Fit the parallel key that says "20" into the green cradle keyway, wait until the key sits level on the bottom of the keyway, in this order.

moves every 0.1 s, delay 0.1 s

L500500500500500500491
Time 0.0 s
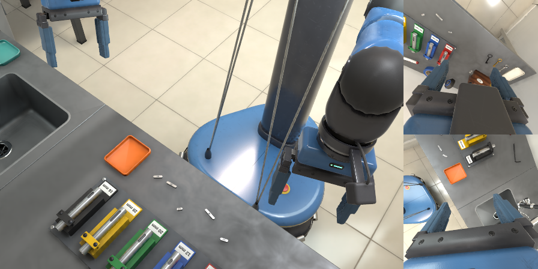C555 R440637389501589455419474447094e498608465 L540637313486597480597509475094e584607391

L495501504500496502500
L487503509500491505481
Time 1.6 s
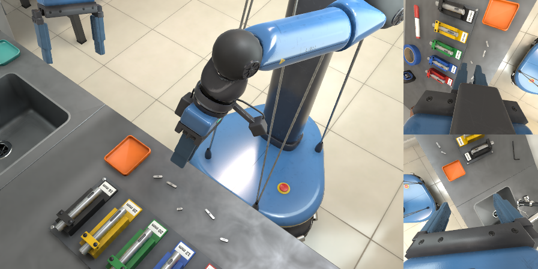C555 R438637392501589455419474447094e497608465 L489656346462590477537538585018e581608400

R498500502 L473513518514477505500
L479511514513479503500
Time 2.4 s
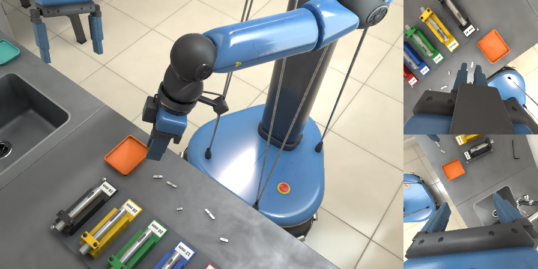C555 R437637392501589455419474447094e497608465 L477663353466592483495516599018e570605397

hold
hold
L500501500
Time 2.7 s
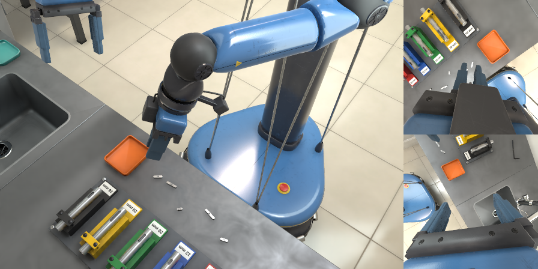C555 R437637392501589455419474447094e497608465 L477663353465592483495516599018e570605397

R500505500e500506500 L500506500e499506500
R500514500e500514500 L500514500e499514500
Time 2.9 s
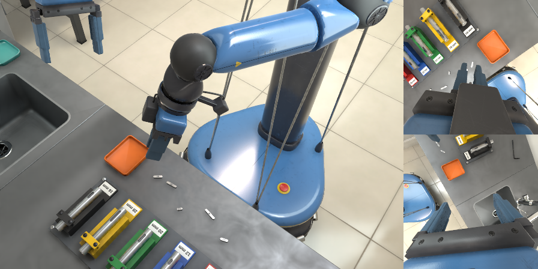C555 R437637392501589455419474447094e497608465 L477663353465592483495516599018e570605397

R500520500e500520500 L501520500e500519500
R500522500e501520501 L500522500e500520500
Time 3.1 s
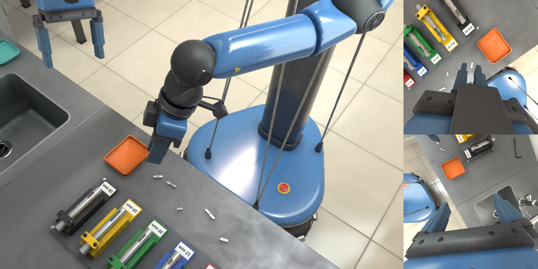C555 R437641392501589455419474447094e497611465 L477667353465592483495516599018e569608397

R500521500e501520501 L500521500e499520500
R500515500e499519500 L500515500e499519500
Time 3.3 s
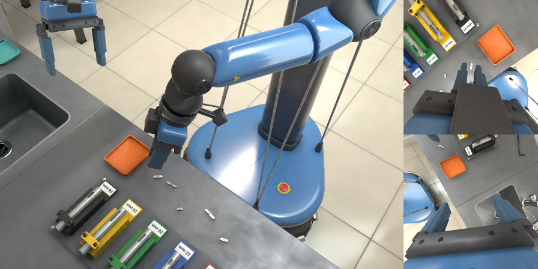C555 R437646392501589455419474447094e497615466 L477672353465592483495516599018e570613397

R500507500e499511499 Le500511500
L501501501
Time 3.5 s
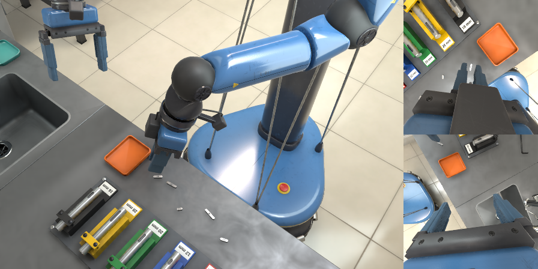C555 R437649392501589455419474447094e496621465 L477675353466592483495516599018e570618397

hold
R501500501
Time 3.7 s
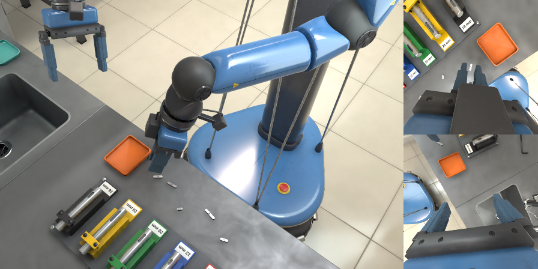C555 R437649392501589455419474447094e496620465 L477675353465592483495516599018e570618397

hold
L500500500501500499500
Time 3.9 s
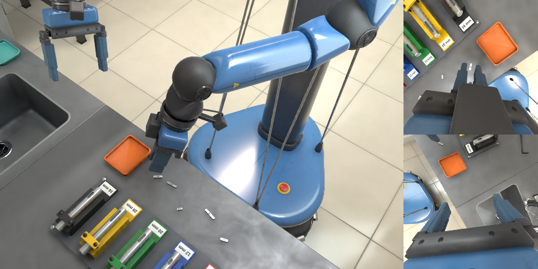C555 R437649392501589455419474447094e497620465 L477675353465592483495516599018e570618397

L499502499504500495500
L498505498507500491500
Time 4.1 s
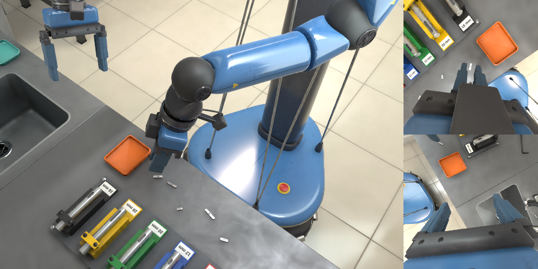C555 R437649392501589455419474447094e497620465 L477675353467593485495514599018e569618397

L498510498508500488500
L498515498509500488500
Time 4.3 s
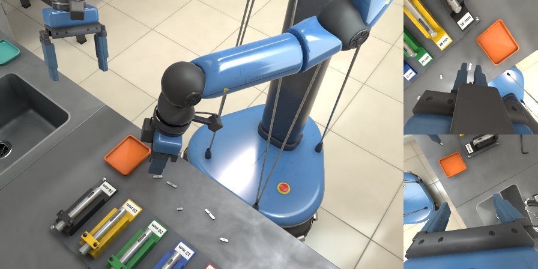C555 R437649392501589455419474447094e497620465 L476678353477597492496507600018e562614393

L499517498507500491500
L500516499504500495500
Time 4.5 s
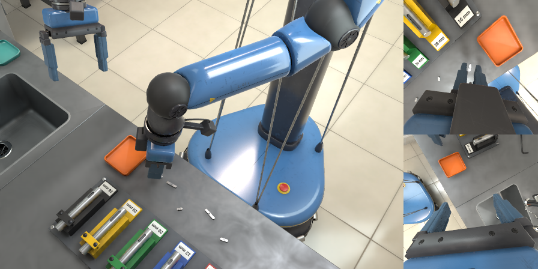C555 R437649392501589455419474447094e497620465 L476681352483598497496502600018e558613391

L501511500
L501506501500500499500
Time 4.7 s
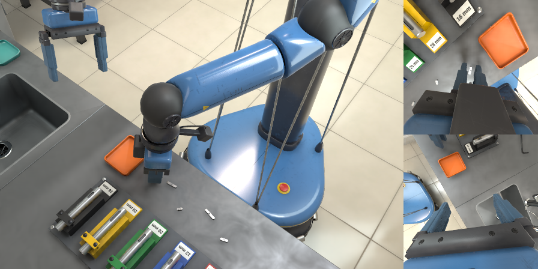C555 R437649392501589455419474447094e497620465 L476684352486599500497500600018e555611388

hold
hold
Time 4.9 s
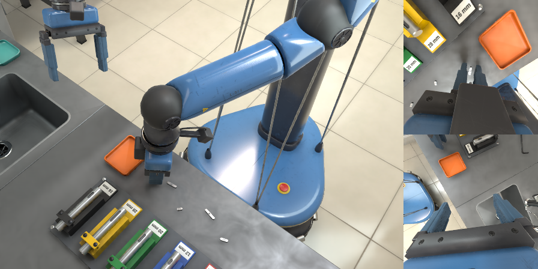C555 R437649392501589455419474447094e497620465 L476685352486599499497500600018e554610388

L500500500500500500482
hold
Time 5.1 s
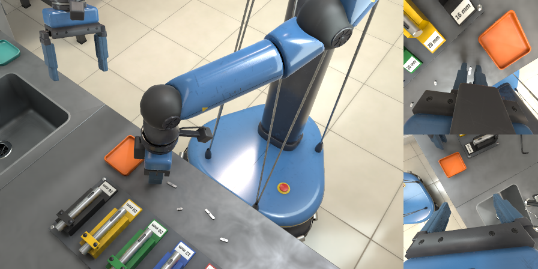C555 R437649392501589455419474447094e497620465 L476685352486599499497500600018e554610388

hold
hold
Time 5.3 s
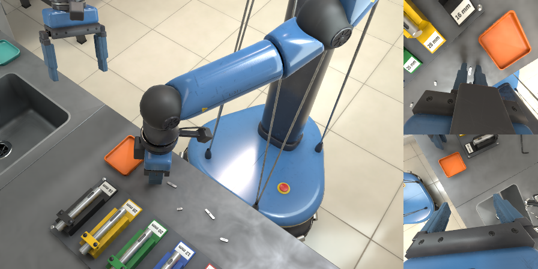C555 R437649392501589455419474447094e497620465 L476685352486599499497500600013e554610388

L500500500
hold
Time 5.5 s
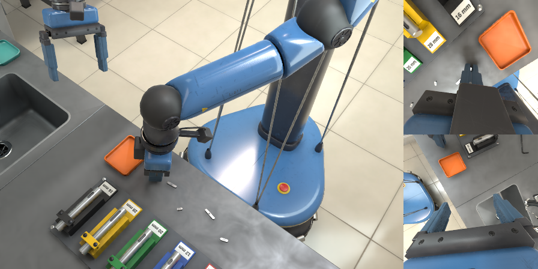C555 R437649392501589455419474447094e497620465 L476685352486599499497500600004e554610388

hold
hold
L500492499499500501500
